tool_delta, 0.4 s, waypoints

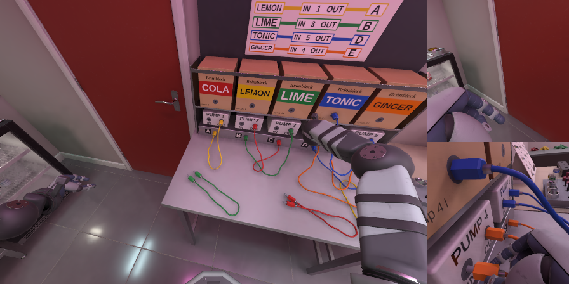R 497 518 552, 12 61 78, 95 15 -27, 1, tips 8 33 102, 13 56 105, 6 37 53, -9 36 46. L -411 457 268, 37 77 53, 82 0 -58, 16, tips 13 -19 105, 13 -60 105, 6 -36 62, -8 -34 56. Base. Head 0 45. Camera 647, 0 71 71, 100 0 0

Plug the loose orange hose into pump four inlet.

R507492508501512500499t512538472i511454467m500500500r500500501 L500499501500501500501t500500500i501500500m500500500r500500500 B500500500 E501500
